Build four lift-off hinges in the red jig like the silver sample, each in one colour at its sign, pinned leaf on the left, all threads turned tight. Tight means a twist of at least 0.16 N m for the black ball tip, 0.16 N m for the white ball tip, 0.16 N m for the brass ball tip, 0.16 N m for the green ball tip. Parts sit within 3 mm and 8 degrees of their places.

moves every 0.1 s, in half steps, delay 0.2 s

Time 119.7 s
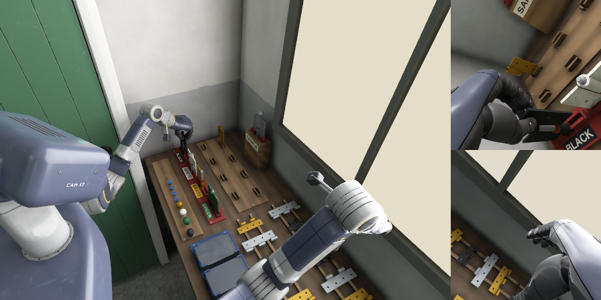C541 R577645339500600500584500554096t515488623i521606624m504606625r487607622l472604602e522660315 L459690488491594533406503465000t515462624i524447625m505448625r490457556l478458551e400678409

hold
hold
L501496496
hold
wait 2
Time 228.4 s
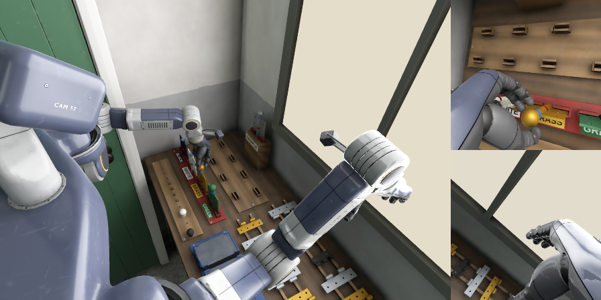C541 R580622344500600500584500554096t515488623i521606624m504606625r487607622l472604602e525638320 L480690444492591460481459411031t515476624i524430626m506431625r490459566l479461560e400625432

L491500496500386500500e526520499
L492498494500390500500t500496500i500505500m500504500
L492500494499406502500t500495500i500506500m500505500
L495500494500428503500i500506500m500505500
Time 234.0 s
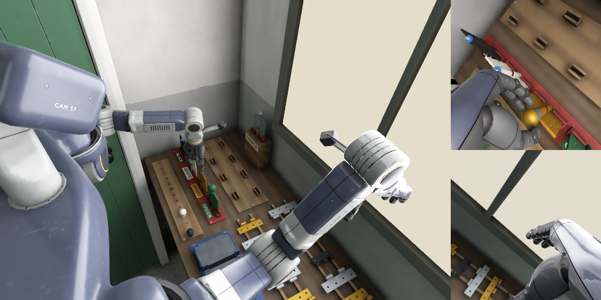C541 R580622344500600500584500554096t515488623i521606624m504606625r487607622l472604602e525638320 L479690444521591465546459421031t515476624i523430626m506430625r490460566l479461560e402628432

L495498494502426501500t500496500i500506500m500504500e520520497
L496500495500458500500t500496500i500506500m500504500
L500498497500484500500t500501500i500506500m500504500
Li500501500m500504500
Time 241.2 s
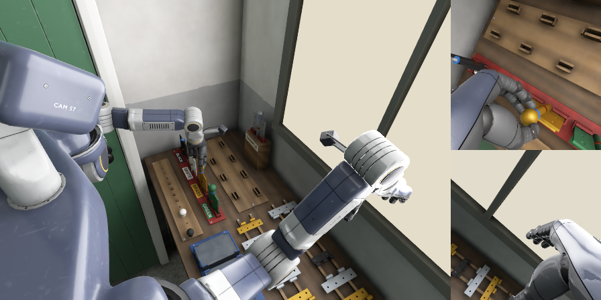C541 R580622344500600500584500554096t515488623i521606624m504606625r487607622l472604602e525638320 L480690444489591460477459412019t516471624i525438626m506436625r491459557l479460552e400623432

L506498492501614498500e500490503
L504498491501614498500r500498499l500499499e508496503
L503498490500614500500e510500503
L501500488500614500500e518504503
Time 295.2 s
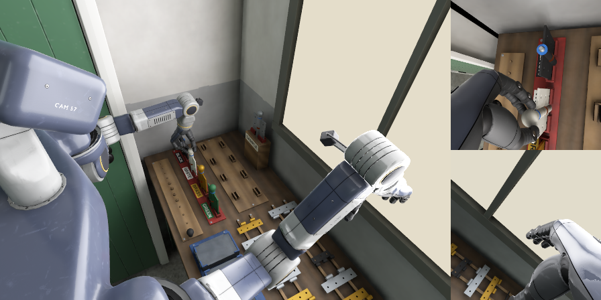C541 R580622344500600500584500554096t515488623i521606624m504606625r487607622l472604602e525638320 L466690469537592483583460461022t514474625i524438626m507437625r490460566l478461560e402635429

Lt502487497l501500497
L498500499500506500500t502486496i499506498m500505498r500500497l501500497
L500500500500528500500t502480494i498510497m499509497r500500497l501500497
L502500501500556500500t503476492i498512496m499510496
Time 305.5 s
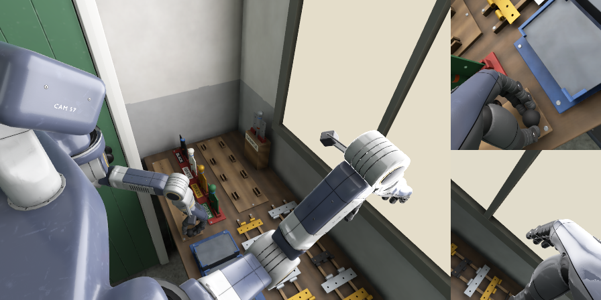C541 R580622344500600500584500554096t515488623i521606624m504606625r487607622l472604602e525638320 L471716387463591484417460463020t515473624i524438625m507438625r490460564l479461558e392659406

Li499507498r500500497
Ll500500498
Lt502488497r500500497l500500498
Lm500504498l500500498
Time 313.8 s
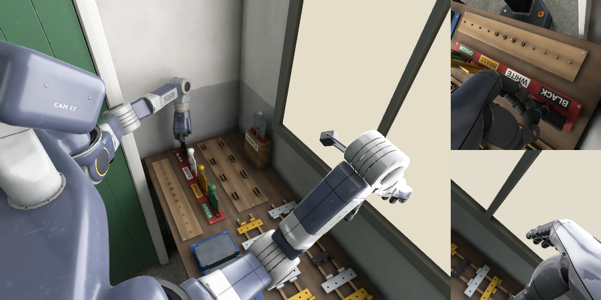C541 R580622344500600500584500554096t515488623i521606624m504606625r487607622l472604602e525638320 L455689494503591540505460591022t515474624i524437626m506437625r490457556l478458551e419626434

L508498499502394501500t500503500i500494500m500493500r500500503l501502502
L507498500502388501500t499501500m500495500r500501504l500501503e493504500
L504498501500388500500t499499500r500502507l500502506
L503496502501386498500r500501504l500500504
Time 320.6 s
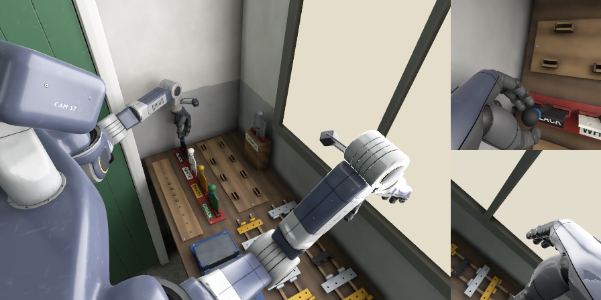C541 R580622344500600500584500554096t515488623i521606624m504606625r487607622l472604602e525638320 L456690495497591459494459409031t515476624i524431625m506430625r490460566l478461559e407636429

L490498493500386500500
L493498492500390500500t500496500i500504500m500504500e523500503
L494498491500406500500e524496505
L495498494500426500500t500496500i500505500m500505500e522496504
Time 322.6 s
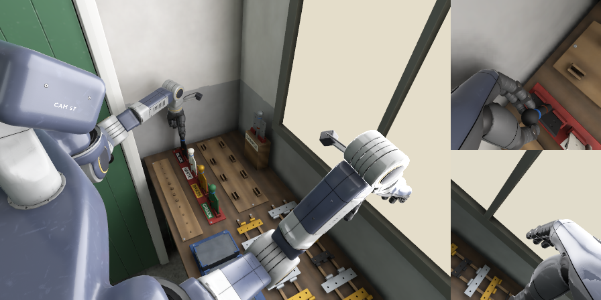C541 R580622344500600500584500554096t515488623i521606624m504606625r487607622l472604602e525638320 L456690495496591459490459409020t515471624i524437625m506437625r490460558l479460553e407636429

L506498492501616498500r499499499l500499499
L506498489501614498500
L504498488501614498500
L501498488500614500500r500498499
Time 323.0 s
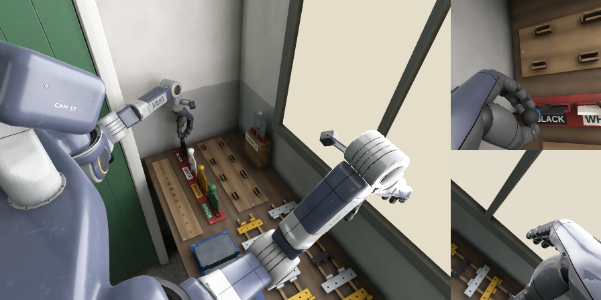C541 R580622344500600500584500554096t515488623i521606624m504606625r487607622l472604602e525638320 L456690495466591476425459448019t515471624i524437625m506437625r490459556l478458551e410633431

L500498487500614500500
L500498487501614498500e531480509
L497498488501614498500e528478509
L493498490500616500500e531480506
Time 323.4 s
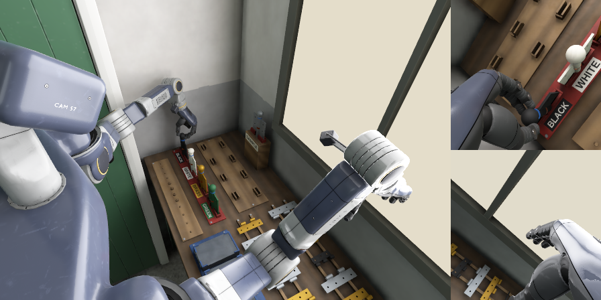C541 R580622344500600500584500554096t515488623i521606624m504606625r487607622l472604602e525638320 L456690494460591510411459523019t515471624i524437625m506437625r490457556l478458551e415630433

L492498491500616500500e528484503
L492498491500614500500e520488503
L492498491500610500500e512490504
L492498494498594499500t499486496
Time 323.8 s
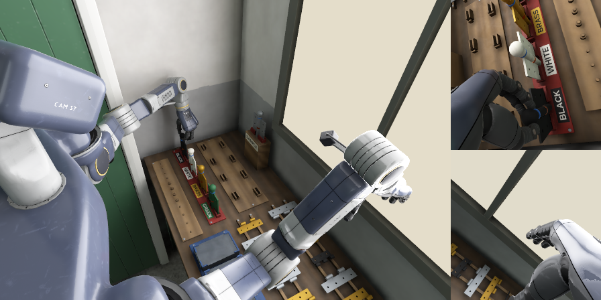C541 R580622344500600500584500554096t515488623i521606624m504606625r487607622l472604602e525638320 L456690494478591535451459577019t515471624i524437625m506437625r490457556l478458551e419627434

L492498497498574499500t499489497i499505498m500505498
L495498496500542500500t500496499i500502499m500502499
L498498496500510500500t500501500i500499500m500499500
L501498496500474500500t500502500i500498500m500498500
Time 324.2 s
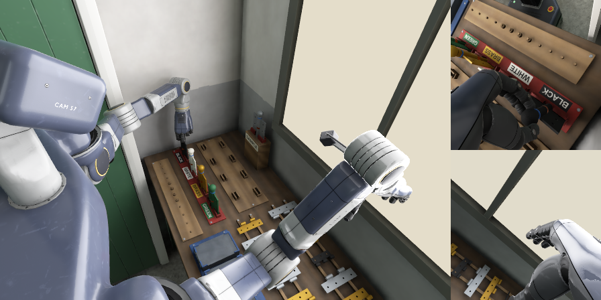C541 R580622344500600500584500554096t515488623i521606624m504606625r487607622l472604602e525638320 L455690494503591540506459591020t515471624i524437625m506437625r490457556l478458551e419626434

L505498496500442500500t500503500i500497500m500497500
L507498498500414500500t500504500i500496500m500496500
L507498498500396500500i500495500m500496500r500502504l501502502
L506498499500388500500t500501500l501502505e493504500
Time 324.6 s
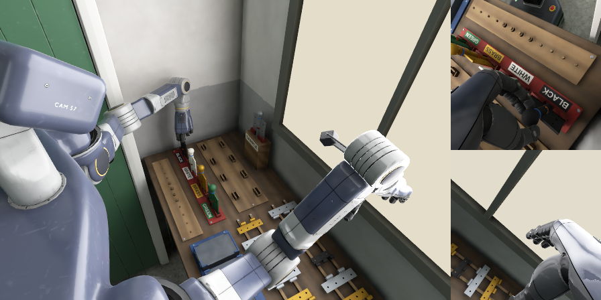C541 R580622344500600500584500554096t515488623i521606624m504606625r487607622l472604602e525638320 L456690494488591539473460587027t515475625i524434625m506433625r490457556l478458551e420627434

L504498501500386500500r500502507l500501504
L505496504502386501500l500501502
L504496505500386500500r500500504l500500502
L501496506500386500500r500500502
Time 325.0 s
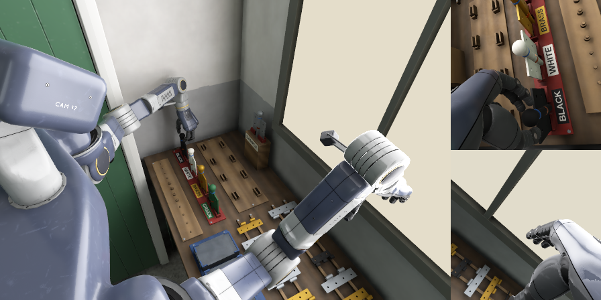C541 R580622344500600500584500554096t515488623i521606624m504606625r487607622l472604602e525638320 L456690494465591520421459546031t515476625i524430625m506431625r490460562l478460555e417629433

L499498504500386500500r500500502e472512494
L496498505503386500500r500500502l500500502
L494498505502386501500
L495498504500386500500
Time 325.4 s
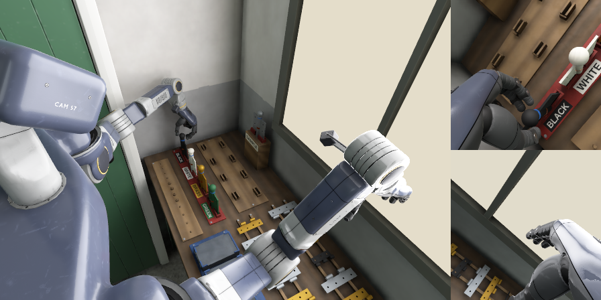C541 R580623344500600500584500554096t515488623i521606624m504606625r487607622l472604602e525638320 L456690495461591487414459471031t515476625i524430625m506431625r490460565l478460557e410633431

L493498502500386500500l501500501e488508493
L492498501500386500500
L491498498500386500500
L491498498500386500500e504504498
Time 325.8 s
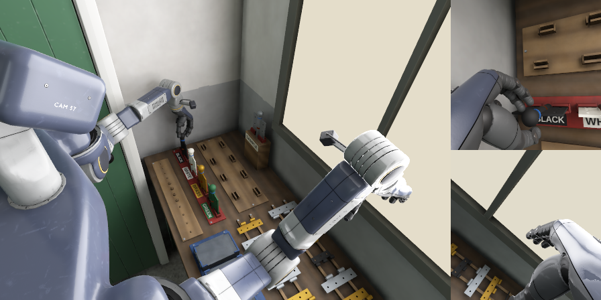C541 R580622344500600500584500554096t515488623i521606624m504606625r487607622l472604602e525638320 L456690495488591461474459412031t515476625i524430625m506431625r490460566l479461559e407635430

L491498496500386500500e510502500
L490498493502386501500e517504500
L493498492500390500500t500495500i500503500m501504500e523504503
L496498492500406500500i500504500e525502504
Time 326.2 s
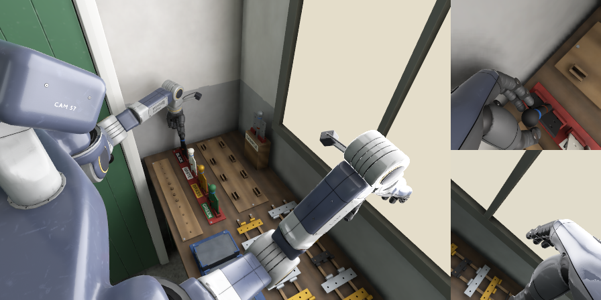C541 R580622344500600500584500554096t515488623i521606624m504606625r487607622l472604602e525638320 L455690495522591466549459423031t515476625i524430625m506431625r490460566l479461559e408637429

L496496492500426500500t500495500i500504500m500505500
L496498495500458500500t500495500i500504500m500505500
L498498496500484500500t500500499i500504500m500505500
Li500504501m500499500
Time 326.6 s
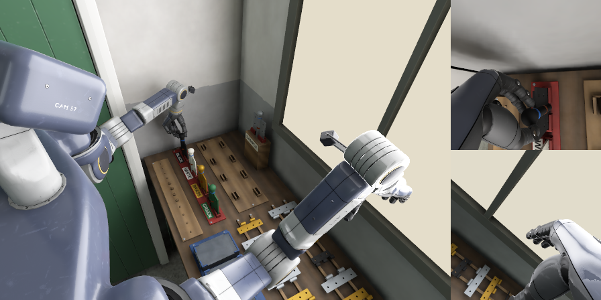C541 R580622344500600500584500554096t515488623i521606624m504606625r487607622l472604602e525638320 L455690495537591482581459458023t515472625i524434625m506435625r490460566l479461559e411638429

Lt500496499i499500500m500501499
Lt501490498i499501499m500504498r500500499
Lt501486497i499503498m500506498r500500497l500500497
L500498497500506500500t502488497i500505498
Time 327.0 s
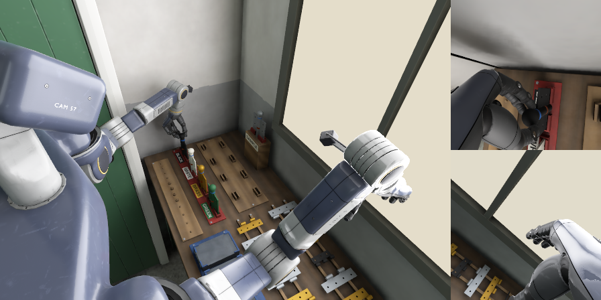C541 R580622344500600500584500554096t515488623i521606624m504606625r487607622l472604602e525638320 L455690495537591483583459461021t514472624i523436626m507436625r490460566l479461559e411638429

L500498500500528500500m499506498r500500497
L502498501500556500500t501490498r500500497l501499498
L503498502500586500500r500500497l501499498
L506498502500606500500e483490502
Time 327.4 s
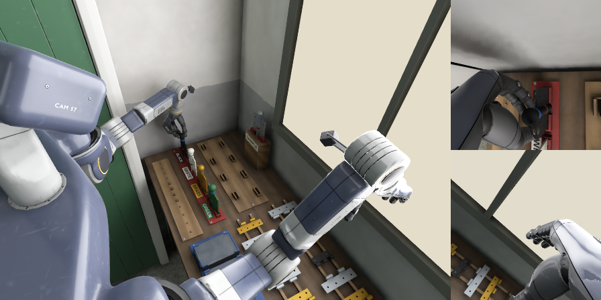C541 R580622344500600500584500554096t515488623i521606624m504606625r487607622l472604602e525638320 L455690495532591475572459445020t516471624i524436625m506437625r490460562l479460556e410638429

L507498500501612498500t500489497r500500497l500500498
L508498499501614498500t500487497i499505499m500506498l500500498
L510498497502614501500t500486496i499506498m500507497r500499497l500500498
L509500494502614501500t500485496l500499498e504486505
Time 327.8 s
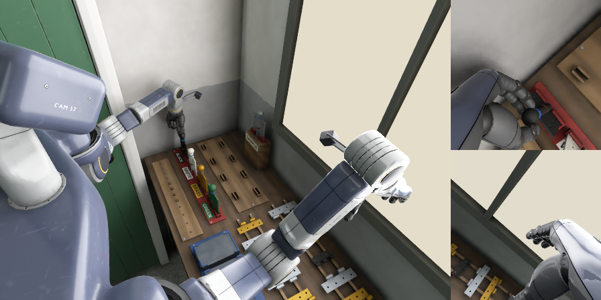C541 R580622344500600500584500554096t515488623i521606624m504606625r487607622l472604602e525638320 L456690495500591459499459409019t516470624i524436625m506437625r490460559l479460553e407636429

L509500492501614498500t499486496i499507498m500508497
L506498492501614498500r499499499
L506498489501614498500
L504500488500614500500
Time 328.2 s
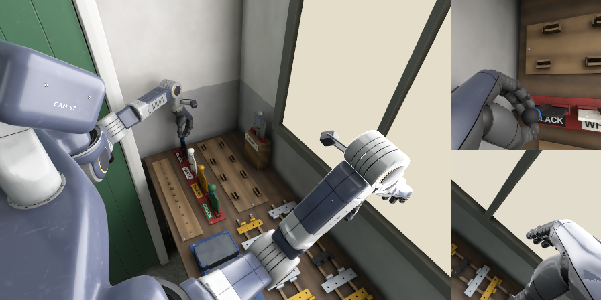C541 R580622344500600500584500554096t515488623i521606624m504606625r487607622l472604602e525638320 L456690495472591470438459433019t515470624i524436625m506437625r490459557l478459551e408634431

L502500487500614500500r500499499
L500498487501616498500e529480512
L497498488501616498500e527478511
L494500488500614500500e531480509
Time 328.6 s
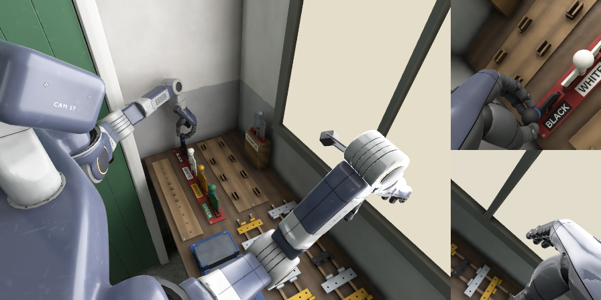C541 R580623344500600500584500554096t515488623i521606624m504606625r487607622l472604602e525638320 L456690494460591506410459513019t515470624i524437625m506437625r490458556l478458551e414631432

L494500488500614500500t499488497i499505499m500506498
L493498490500614500500t499486496m500507497
L492498491500614500500t499485496i499506499
L490500493498612499500
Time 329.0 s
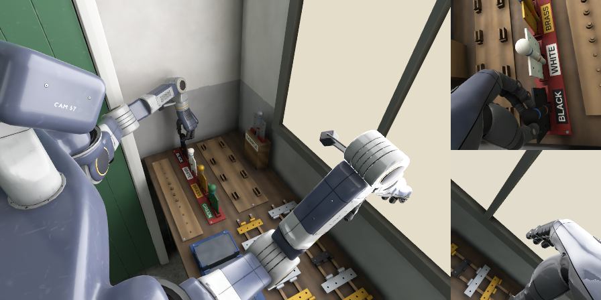C541 R580622344500600500584500554096t515488623i521606624m504606625r487607622l472604602e525638320 L456690494474591532443459571019t515471624i524437625m506437625r490457556l478458551e418628434

L492500494498596499500
L494498495500574500500t500489497i499504499m500505498e505490504
L495500496499542502500t500496499i500501499m500502499
L498500496500510500500t500501500i500499500m500499500
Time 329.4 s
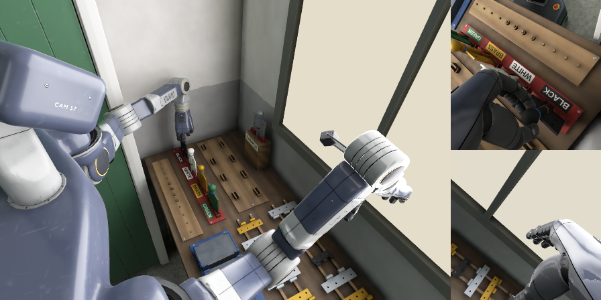C541 R580622344500600500584500554096t515488623i521606624m504606625r487607622l472604602e525638320 L455690494502591541503459591019t515471624i524437625m506437625r490457556l478458551e419627434

L501498496500474500500t500502500i500498500m500498500
L502498497500442500500t500503500i500496500m500496500
L507498498500414500500t500503500i500495500m500495500
L507498498502394501500t500503500m500495500r500500503l500500503
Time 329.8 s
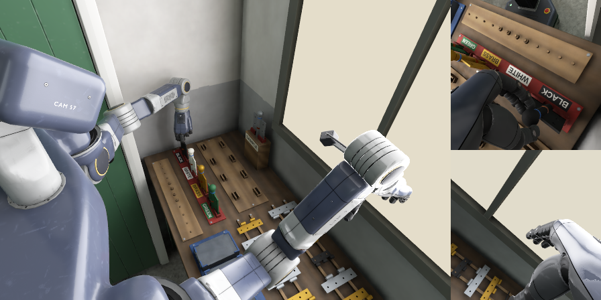C541 R580622344500600500584500554096t515488623i521606624m504606625r487607622l472604602e525638320 L456690494496592540489460591025t515474625i524435625m506435625r490457556l478458551e420627434

L507498500502388501500r500501504l500501503e493504500
L505498504500386500500t500501500m500499500r500502507l501502506
L504496505501386498500r500501504
L502498504501386498500r500499503l500500503
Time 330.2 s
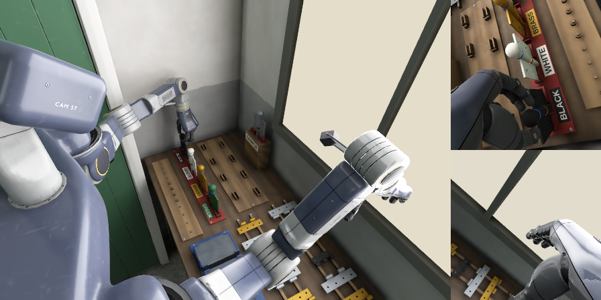C541 R580622344500600500584500554096t515488623i521606624m504606625r487607622l472604602e525638320 L456690494464591520421459546031t515477625i524431625m506430625r490459562l479460556e418628434

L502498504500386500500r500500502l500500502
L499498504500386500500r500500502e476510495
L498496506500386500500
L495496504500386500500r500501501l500500501
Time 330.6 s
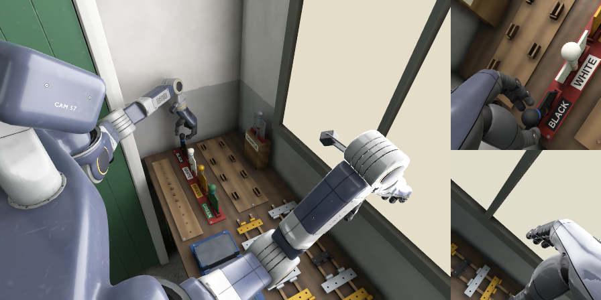C541 R580622344500600500584500554096t515488623i521606624m504606625r487607622l472604602e525638320 L456690495461591487414459471032t515477625i524431625m506430625r490459565l479461559e412632432

L493498502500386500500r500501501
L493498502502386501500e485510494
L493498502502386501500
L493498500500386500500
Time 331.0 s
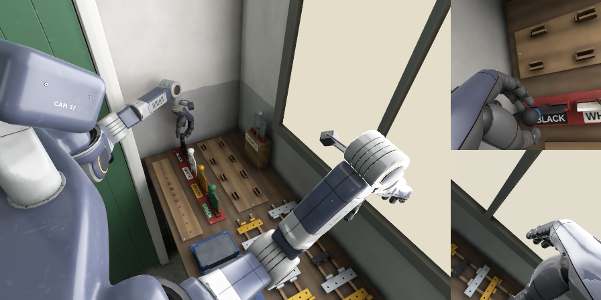C541 R580622344500600500584500554096t515488623i521606624m504606625r487607622l472604602e525638320 L456690495480591464456459420032t515477625i524431625m506430625r490460566l478460559e407635430

L490498497500386500500e504504498
L491498496500386500500e508502499
L489498494500386500500e517504500
L492498491500390500500t500495500i500504500m500504500e523504503
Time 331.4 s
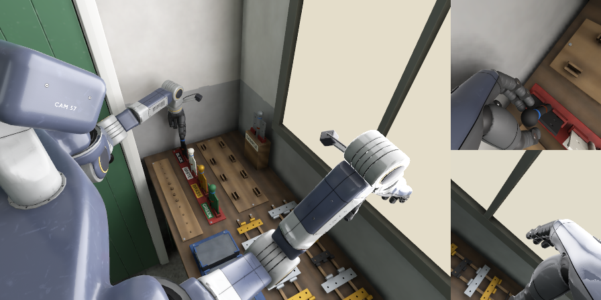C541 R580622344500600500584500554096t515488623i521606624m504606625r487607622l472604602e525638320 L455690495514591462532459414032t515477625i524431625m506430625r490460566l478460559e407636429

L494498491500406500500t500494500i500505500m500505500
L496498492500426500500t500494500i500505500m500505500
L496498495500458500500t500497500i499505500m500505500
L500498497500484500500t501500500i499505500m500505500
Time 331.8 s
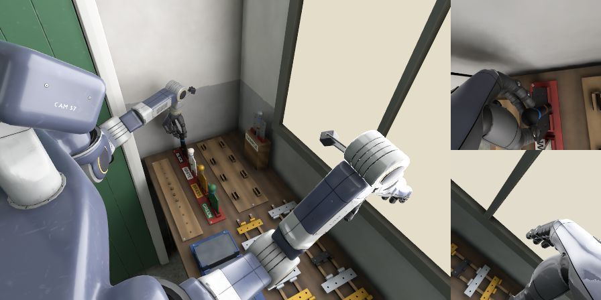C541 R580622344500600500584500554096t515488623i521606624m504606625r487607622l472604602e525638320 L455690495536591480580459455023t514473625i524435625m506435625r490460566l478460559e411638429

Lt501497499i499501499m500501499
Lt502490498i500502499m500502499r500500499l501500499
Lt502484496i499504499m500504498r500500497l501500497
Lt502483495i499507498m500506497
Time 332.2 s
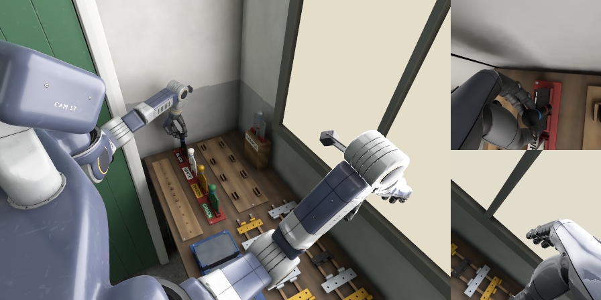C541 R580622344500600500584500554096t515488623i521606624m504606625r487607622l472604602e525638320 L455690495537591482583459461021t514472625i524437625m506436625r490460565l479460559e412638429

L498498499502504501500r500500497l501500497
L498498499502528501500i499508498m500508497r500500497
L499498502500558500500l500500498
L503498502500586500500t502485496r500500497l500500498e483490502
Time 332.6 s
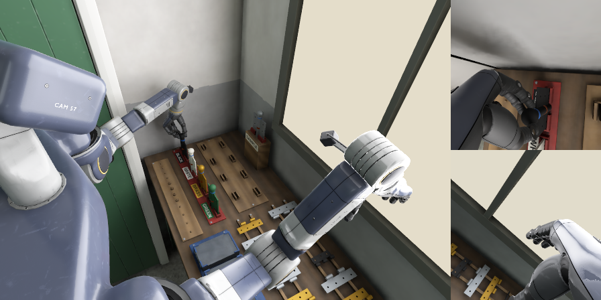C541 R580622344500600500584500554096t515488623i521606624m504606625r487607622l472604602e525638320 L455690495535592480579460454019t514471624i524437625m506436625r490460562l479460556e411638429

L506498502500604500500
L507498500500612500500m500507498r500499497l500499498
L508498499500614500500
L510498497501614498500e496490505
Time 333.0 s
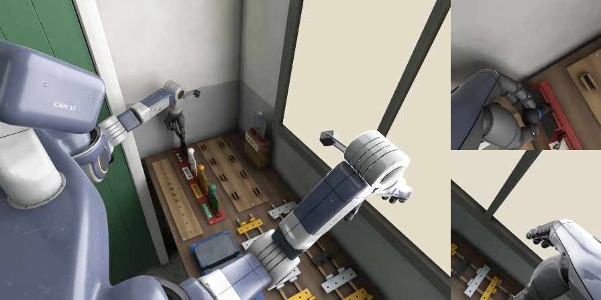C541 R580622344500600500584500554096t515488623i521606624m504606625r487607622l472604602e525638320 L455690495512591461528459413019t515471624i524437626m506437625r490460559l479460553e407636429

L509498494501614498500r499499499l500499498e501488506
L506498492500614500500e510486507
L507498490500614500500
L506498489501614498500t501485496r500499499
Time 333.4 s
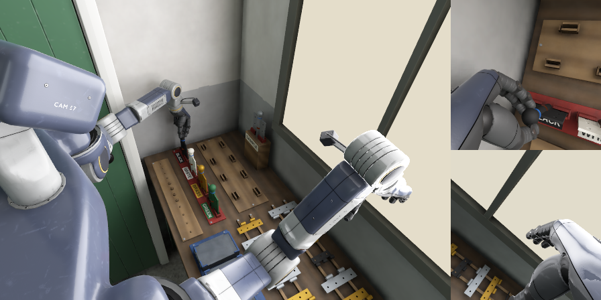C541 R580622344500600500584500554096t515488623i521606624m504606625r487607622l472604602e525638320 L456690495475591467445459427019t515471624i524437626m506437626r490459557l478459551e407634430

L505498486501616498500
L502498487500616500500
L500498487500614500500
L497498488501614498500e529478512
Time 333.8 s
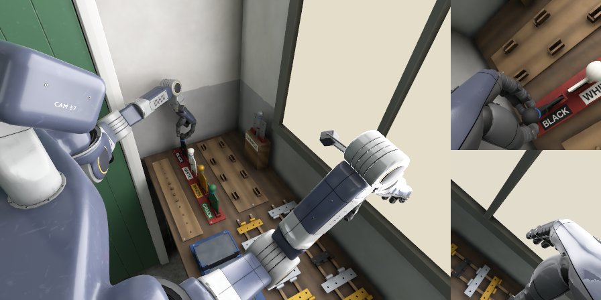C541 R580622344500600500584500554096t515488623i521606624m504606625r487607622l472604602e525638320 L456690495459591497409459494019t515471624i524437626m506437626r490458556l478459551e412632432

L495498486501614498500
L494498488500614500500
L493498490500614500500
L490498493500614500500
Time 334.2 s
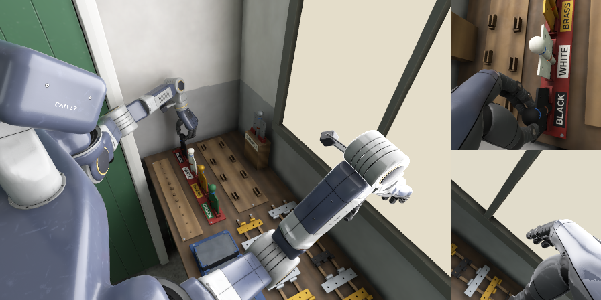C541 R580622344500600500584500554096t515488623i521606624m504606625r487607622l472604602e525638320 L456690494471591529435459565019t515471624i524437626m506437626r490458556l478459551e417628433

L489498492500612500500
L490498493500596500500
L492498497499574502500t500488497i499505498m500505498r500499500e509488502
L495498496499542502500t500496499i500502499m500502499e509488502
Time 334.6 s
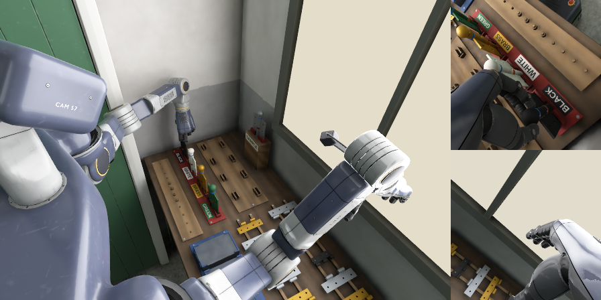C541 R580622344500600500584500554096t515488623i521606624m504606625r487607622l472604602e525638320 L455690494497591541492459591019t515471624i524437626m506437626r490458556l478459551e419627434

L498498496500510500500t500501500i500499500m500499500r500501500
L501498496500474500500t500502500i500498500m500498500r500501500
L502498497500442500500t500503500i500497500m500496500
L507498498500414500500t500504500i500496500m500496500
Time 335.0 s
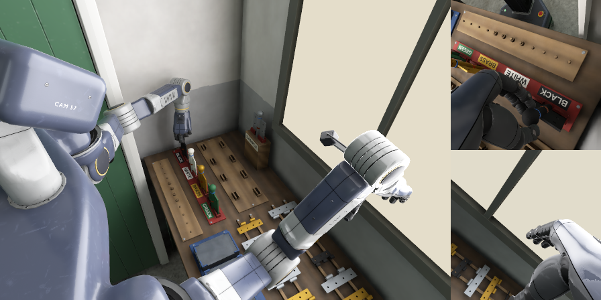C541 R580622344500600500584500554096t515488623i521606624m504606625r487607622l472604602e525638320 L455690494500591540501460591023t515473625i524436626m506436626r490458556l478459551e419626434

L508498499500394500500t500504500i500495500m500495500r500500503l500500503
L507498500500388500500t500501500r500501504l500501503e492504497
L506498502502386501500r500501507l501502506
L505496504502386501500i499500500l500501503
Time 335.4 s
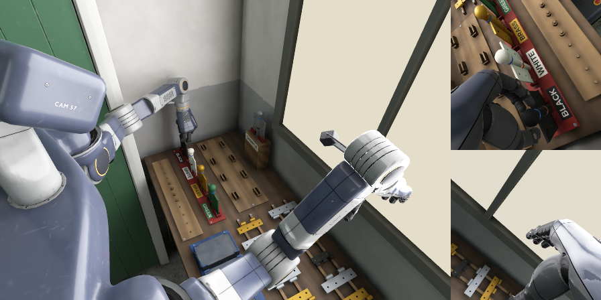C541 R580623344500600500584500554096t515488623i521606624m504606625r487607622l472604602e525638320 L456690494470591527433460562032t514477625i524430625m506430626r490459560l478459553e419628434

L502498504501386498500r500501504
L499498504501386498500r500500502l500500502e469514494
L499498504500386500500r500500502
L498496506500386500500
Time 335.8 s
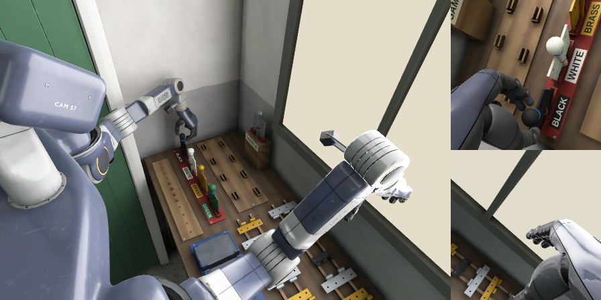C541 R580622344500600500584500554096t515488623i521606624m504606625r487607622l472604602e525638320 L456691495459591500409459500032t515476625i523430625m506430626r490460564l478460557e413631432

L496496505500386500500l500500501
L495498504502386501500e480510493
L493498502502386501500l501500501
L492498501501386498500
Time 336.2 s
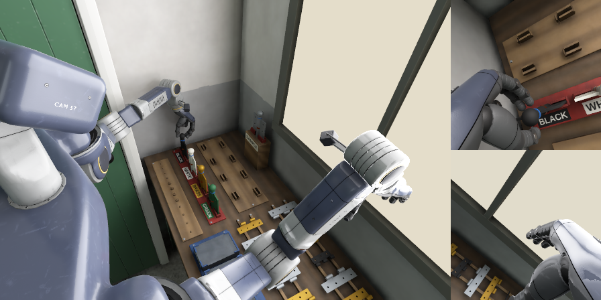C541 R580622344500600500584500554096t515488623i521606624m504606625r487607622l472604602e525638320 L456690495473591469440459431032t515476625i523430625m506430626r490460566l478460558e408634431

L491498498501386498500e497506498
L490498497500386500500
L491496496500386500500
L493498492500386500500
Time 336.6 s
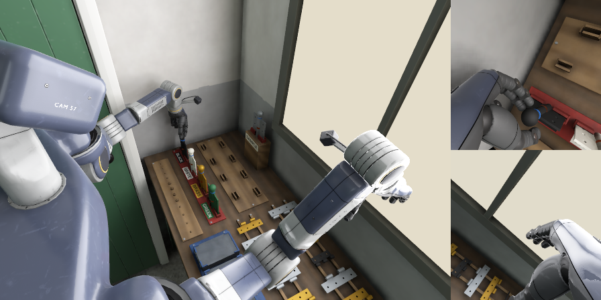C541 R580622344500600500584500554096t515488623i521606624m504606625r487607622l472604602e525638320 L455690495506591460513460409032t515476625i523430625m506430626r490460566l479460559e406636429

L493498492500390500500t500495500i500504500m500505500e525500504
L493500492500406500500t500494500i500505500m500506500e524496505
L495498494500426500500t500494500i500505500m500506500l500501501
L496498495500458500500t500499500i500505500m500506500
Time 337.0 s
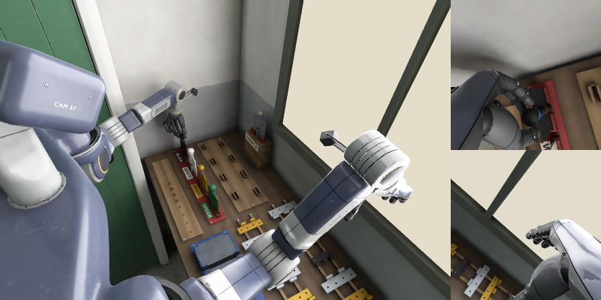C541 R580622344500600500584500554096t515488623i521606624m504606625r487607622l472604602e525638320 L455690495534591478577459451023t514473625i523434625m506435626r490460566l479460559e410637429

L498498496500484500500i500505500m500506500
Lt502495499i500501500m500502499
Lt502488497i500502499m500503498r500500499l500499498
Lt503482495i499504498m499505497r500500497l501500497
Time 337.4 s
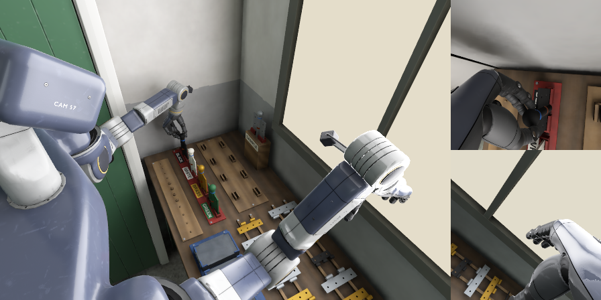C541 R580622344500600500584500554096t515488623i521606624m504606625r487607622l472604602e525638320 L454690495537591483583459461021t514474625i524437626m507438626r490460566l479461560e411637429

Lt503482495i499506498m499506497l501500497
L498498499500506500500t503481494i499508497m499509496r500500497l501500497
L500498500500528500500t504471489i498514495m500513494r500500497
L500498503500554500500t505467486i497516494m500515493r500500497l500500498
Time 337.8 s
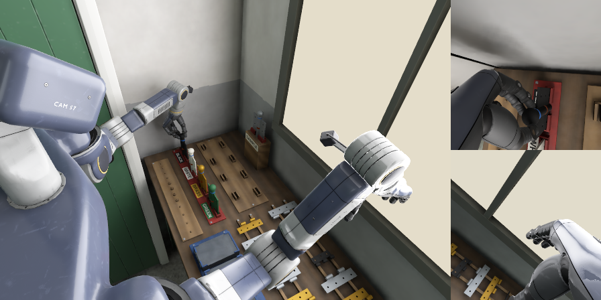C541 R580622344500600500584500554096t515488623i521606624m504606625r487607622l472604602e525638320 L455690495537591482582459460019t514471624i524437625m506438625r490460563l479461556e411637429

L503498502500582500500t505467486i497516494m500515493r500500497l500500498
L505498504502602501500l500500498e483490502
L506498502502608501500t504467486i498517494r500499497l500499498
L508498499500610500500l500499498
